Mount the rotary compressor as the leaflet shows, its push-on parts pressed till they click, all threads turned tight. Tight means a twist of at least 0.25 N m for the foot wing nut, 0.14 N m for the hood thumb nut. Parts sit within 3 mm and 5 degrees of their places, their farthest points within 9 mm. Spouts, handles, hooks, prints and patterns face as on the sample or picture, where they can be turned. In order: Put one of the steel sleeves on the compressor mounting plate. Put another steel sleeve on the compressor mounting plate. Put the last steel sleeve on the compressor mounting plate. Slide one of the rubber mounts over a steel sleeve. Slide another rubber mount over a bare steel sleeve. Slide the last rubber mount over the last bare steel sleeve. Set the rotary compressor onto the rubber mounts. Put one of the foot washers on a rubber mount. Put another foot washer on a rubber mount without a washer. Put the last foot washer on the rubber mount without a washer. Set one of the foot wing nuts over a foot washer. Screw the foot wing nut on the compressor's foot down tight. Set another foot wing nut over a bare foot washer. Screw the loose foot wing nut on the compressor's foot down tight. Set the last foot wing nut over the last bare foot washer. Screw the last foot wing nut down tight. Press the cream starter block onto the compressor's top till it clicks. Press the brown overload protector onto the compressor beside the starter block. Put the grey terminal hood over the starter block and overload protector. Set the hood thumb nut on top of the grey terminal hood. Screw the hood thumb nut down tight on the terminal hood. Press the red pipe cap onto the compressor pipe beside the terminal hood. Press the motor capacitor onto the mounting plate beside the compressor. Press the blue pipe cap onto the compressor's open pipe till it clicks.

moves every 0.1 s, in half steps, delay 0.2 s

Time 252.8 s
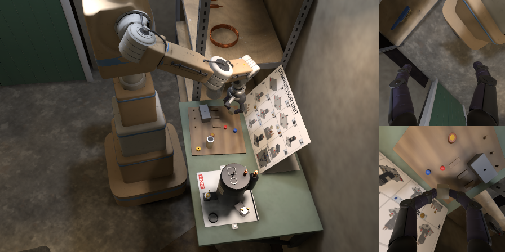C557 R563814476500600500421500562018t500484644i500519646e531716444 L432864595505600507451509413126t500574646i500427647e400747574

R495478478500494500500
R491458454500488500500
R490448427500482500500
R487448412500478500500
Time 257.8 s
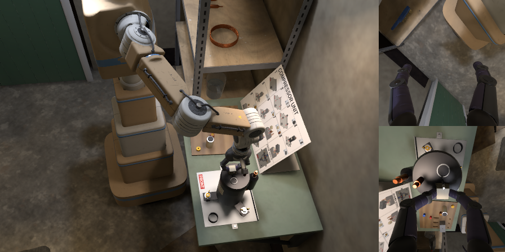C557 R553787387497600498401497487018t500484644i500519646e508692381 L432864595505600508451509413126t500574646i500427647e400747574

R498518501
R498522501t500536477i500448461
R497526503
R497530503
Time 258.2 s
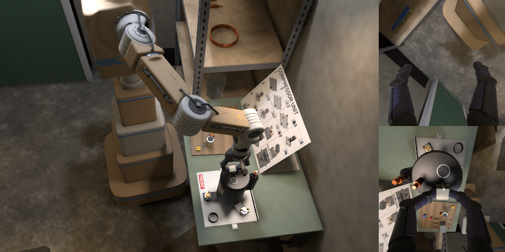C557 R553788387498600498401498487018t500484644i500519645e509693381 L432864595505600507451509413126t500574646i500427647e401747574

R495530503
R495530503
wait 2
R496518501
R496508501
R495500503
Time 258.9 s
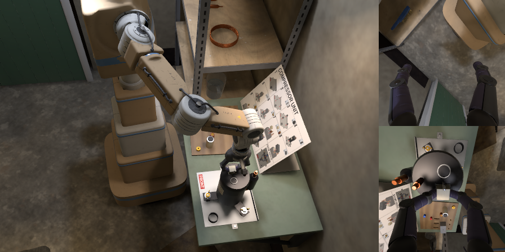C557 R553788387498600497401498487018t500485643i500519645e509693382 L432865596505600507451509413126t500574646i500427647e401747574

R495494503
R495492503
hold
hold
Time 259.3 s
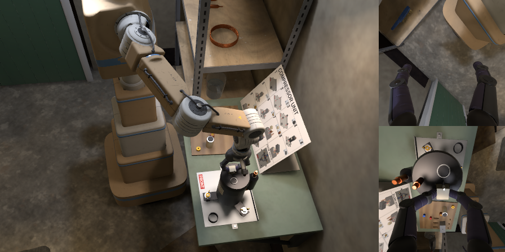C557 R553788387497600498401497487018t500484644i500519645e508692381 L432864595505600508451509413126t500574646i500427647e400747574

R497492503
R497490503
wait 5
Rt500520491i500469485
R497490503t500501500i500499500
R497488503t500498500i500502500
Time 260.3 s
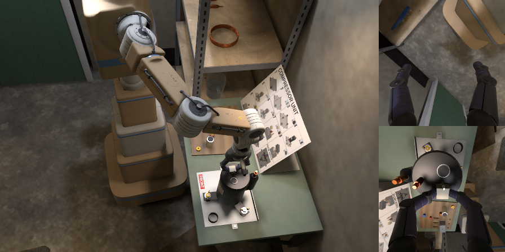C557 R553787387497600498401497487019t500483644i500519646e508692381 L432864595505600508451509413126t500574646i500427647e400747574

R498486501t500497500i500503500
R498476501t500497499i500503499
R497466505
R492470525500498500500t500497500i500502500
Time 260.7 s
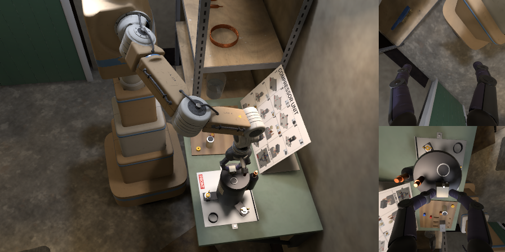C557 R553785387498600498401497487026t500480645i500523646e508691381 L432864595505600508451509413126t500574646i500427647e400747574

R487488550502494499500t500496501
R483516576502492499500i500502501e509502506
R479540592500492498500t500497501
R480552596500490498500
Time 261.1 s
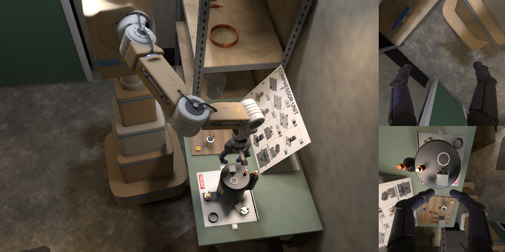C557 R551783397498600499401498483032t500476645i500525646e508690380 L432864595505600508451509413126t500574646i500427647e400747574

R478558595502490499500
R480556596502492500500
R480554596502492500500
R480554596500492500500
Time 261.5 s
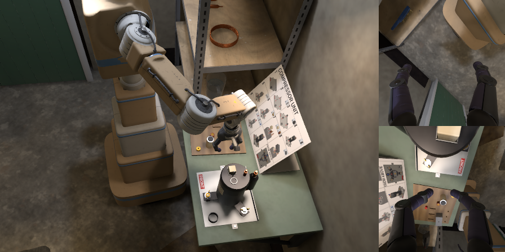C557 R547797420499600499403499476035t500474646i500525647e514698387 L432864595505600508451509413126t500574646i500427647e400747574

R478556595500492500500
R478556595500494500500
R478558594502494499500
R483562584502492499500
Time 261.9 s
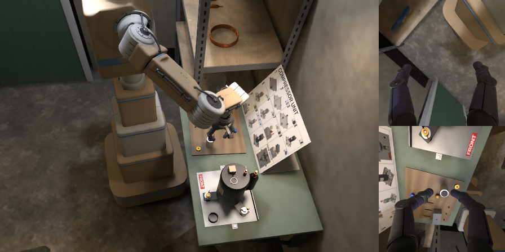C557 R543808437498600499404498471035t500474646i500525647e522708400 L432864595505600508451509413126t500574646i500427647e400747574

R485568577500492498500
R489568559500492498500
R496564540500492498500
R500556523500492498500
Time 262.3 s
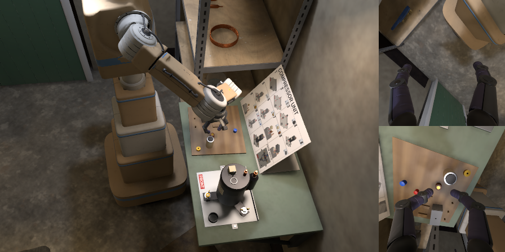C557 R540823453499600499406499466035t500474646i500525647e524719415 L432864595505600507451509413126t500574646i500427647e400747574

R503542511501492496500
R501520502
R498506500
hold
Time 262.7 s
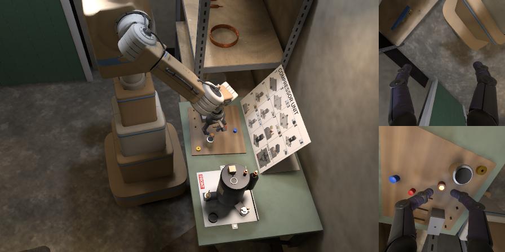C557 R541832457500600500408500461035t500474646i500525647e523724421 L432864595505600507451509413126t500574646i500427647e400747574

hold
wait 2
R500498500
hold
hold
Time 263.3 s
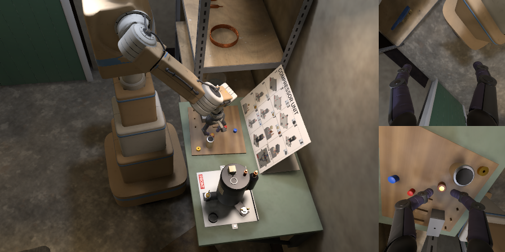C557 R541832457500600500408500462035t500474646i500525647e523724421 L432864595505600507451509413126t500574646i500427647e400747574

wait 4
R498510500
R498524501
R498526501
R498518501
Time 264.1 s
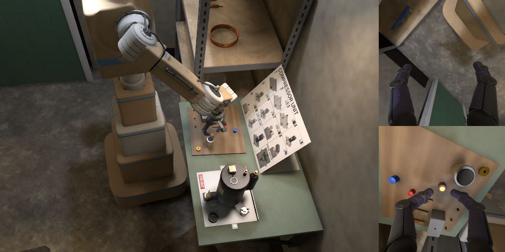C557 R541834456500600500408500462035t500474646i500525647e522726423 L432864595505600508451509413126t500574646i500427647e400747574

R498508501502500500500
R498502500
R498498500500500500500
R498498500
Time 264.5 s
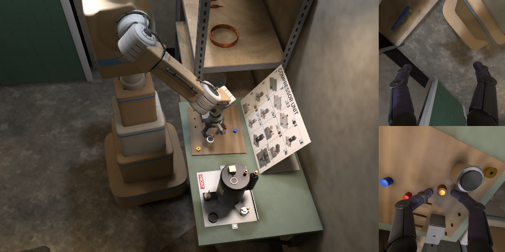C557 R541838457500600500408500462035t500474646i500525647e521727425 L432864595505600507451509413126t500574646i500427647e400747574

hold
Rt500504500i500495500
hold
Rt500504500i500495500
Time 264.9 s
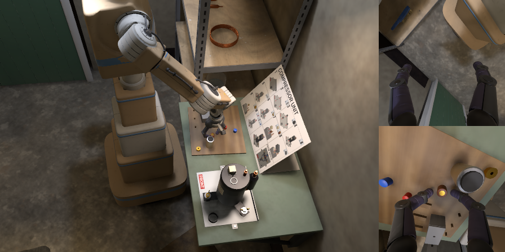C557 R541838457500600500408500462033t500475646i500525647e521728425 L432864595505600507451509413126t500574646i500427647e400747574

Rt500504500i500495500
Rt500504500i500495500
Rt500504501i500495500
Rt500504501i500495500
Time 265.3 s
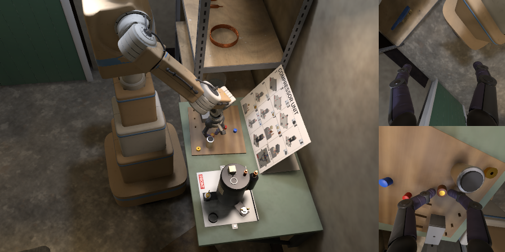C557 R541838457500600500408500462021t500481646i500518647e521728425 L432864595505600507451509413126t500574646i500427647e400747574

Rt500506498i500489496
Rt500521489i500468482
Rt500534479i500453465
R498496500t500537475i500450459
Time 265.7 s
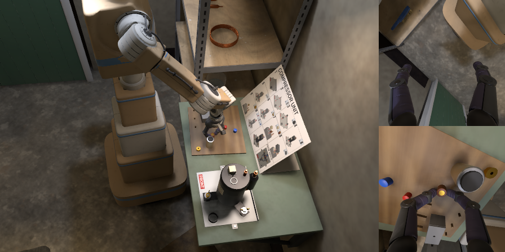C557 R541838457500600500408500462015t500484645i500515646e521728425 L432864595505600507451509413126t500574646i500427647e400747574

R498484500i500449459
R500470500
R502452499498502500500t500535477
R504432493496506501500
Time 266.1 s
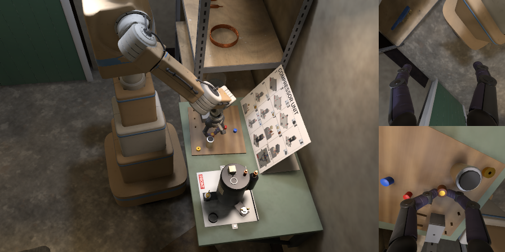C557 R541835457500600500408500462014t500485644i500515646e522726423 L432864595505600507451509413126t500574646i500427647e400747574

R507412481495510503500e523450467
R514398470495512505500
R518398455493512504500
R519404443493512502500
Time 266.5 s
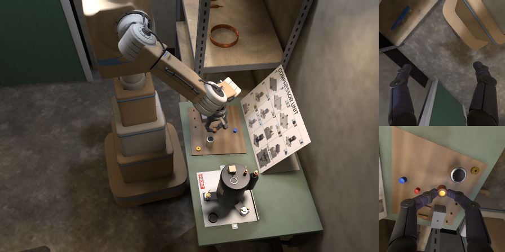C557 R544816452499600497405498468014t500485644i500515646e526716416 L432864595505600507451509413126t500574646i500427647e401747574

R520414429496510501500
R523424419498508501500
R523434409
R522442406500504500500
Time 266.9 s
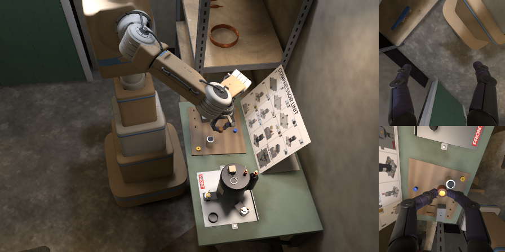C557 R548800439498600494403497474014t500485644i500515646e525705403 L432864595505600508451509413126t500574646i500427647e400747574

R523446403502504499500
R521450400
R519454402500502498500
R520452398501504496500
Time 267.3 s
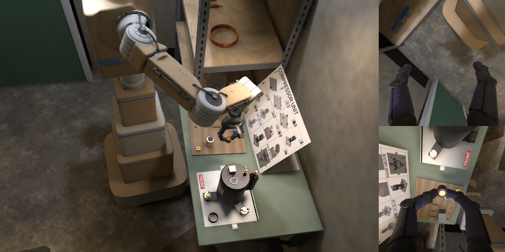C557 R553789418498600496403497477014t500485644i500515646e518696391 L432864595505600508451509413126t500574646i500427647e400747574

R518454399503504497500
R515454401503504497500
R512456404501506496500
R508460405501506496500
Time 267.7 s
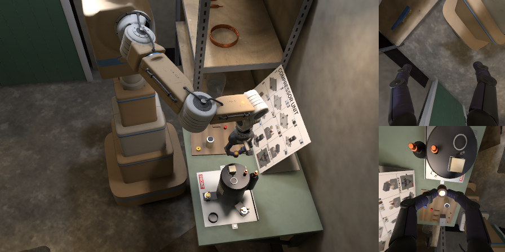C557 R557780396501600498402500479014t500485644i500515646e511690383 L432864595505600508451509413126t500574646i500427647e401747574

R494482418502508500500
R482502433501508502500
R475518459500506502500
R477524484500504502500
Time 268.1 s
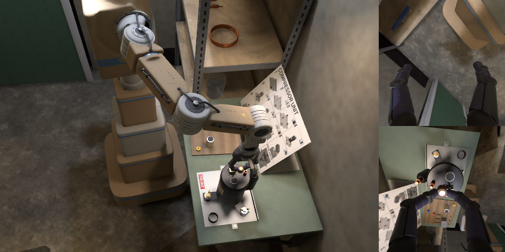C557 R556777377500600500401500485014t500485644i500515646e507688380 L432864595505600508451509413126t500574646i500427647e401747574

R484516498
R493504502
hold
hold
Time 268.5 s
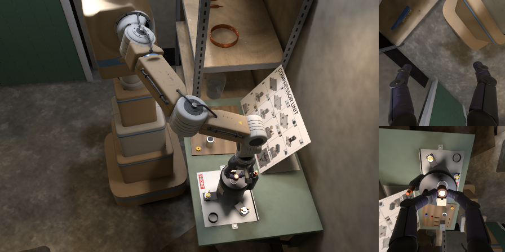C557 R554780376500600500401500486014t500485644i500515646e506689379 L432864595505600508451509413126t500574646i500427647e401747574

hold
hold
R497496503
R497496505
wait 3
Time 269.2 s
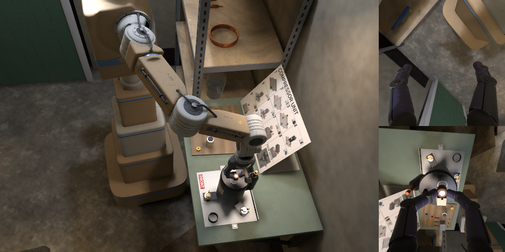C557 R554780376500600500401500486014t500485644i500515646e506689379 L432864595505600508451509413126t500574646i500427647e401747574

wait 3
R498510501500500502500
R498524501499500504500
R497524503499500504500
R498516501
R496510501
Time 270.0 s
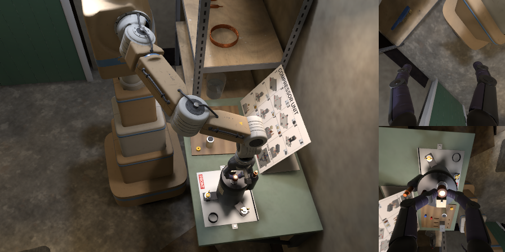C557 R554784376498600500401498486014t500485644i500515646e508691381 L432864595505600508451509413126t500574646i500427647e401747574

R496506501
R498504501
R498504501
hold
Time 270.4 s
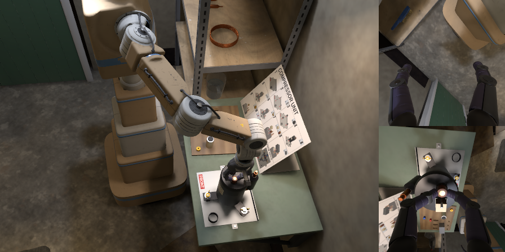C557 R554787376497600500401497486014t500485644i500515646e509692381 L432864595505600508451509413126t500574646i500427647e401747574

hold
hold
hold
R498502501
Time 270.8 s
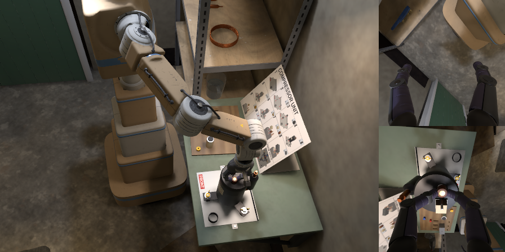C557 R554788376497600500401497486014t500485644i500515646e509692382 L432864595505600508451509413126t500574646i500427647e401747574

R498506501
R498510501
R498514501
R498518501
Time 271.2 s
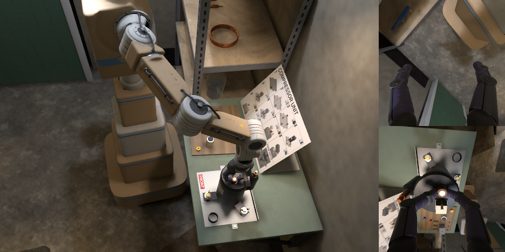C557 R554788377497600499401497487014t500486644i500516646e509693382 L432864595505600508451509413126t500574646i500427647e401747574

R498524501500500502500
R498528500
R498530500
R498530500
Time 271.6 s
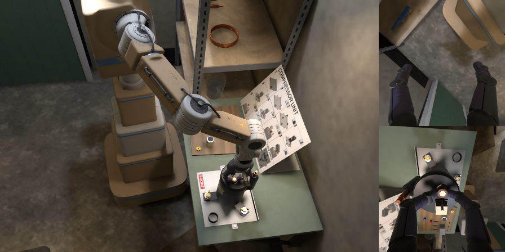C557 R554789377497600499401497487013t500486643i500516645e510694383 L432865596505600507451509413126t500574646i500427647e401747574

hold
hold
R498518500t500534479i500449461
R496508499
R498500500
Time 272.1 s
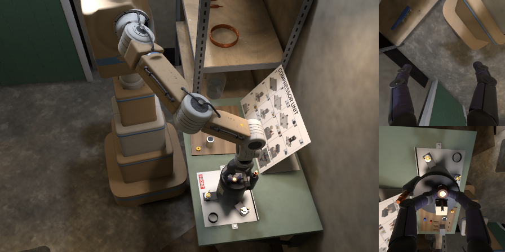C557 R554789377497600499401497487013t500486643i500516645e510694383 L432865596505600507451509413126t500574646i500427647e401747574

R498492500
R498492500
hold
hold
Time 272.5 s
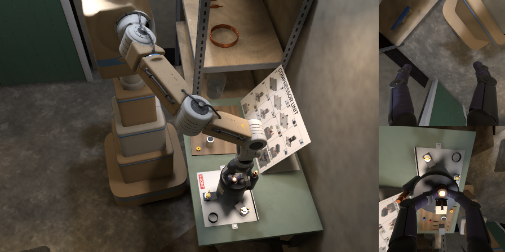C557 R554788377496600499401496487014t500485644i500515645e510693382 L432864595505600508451509413126t500574646i500427647e400747574

R498492500
R498490500
hold
hold
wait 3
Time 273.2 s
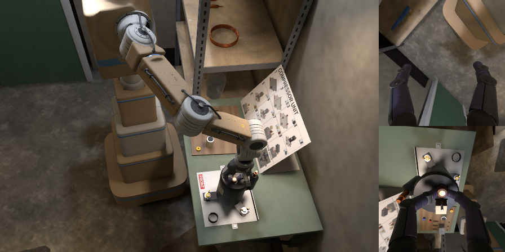C557 R554788377496600499401496487014t500485644i500515645e509693382 L432864595505600508451509413126t500574646i500427647e400747574

R498490500t500520491i500470485
R498488500t500499500i500499500
Rt500498500i500502500
R498488501t500497500i500503500
R498484501t500493500i500507499
R498478501t500491501i500508500
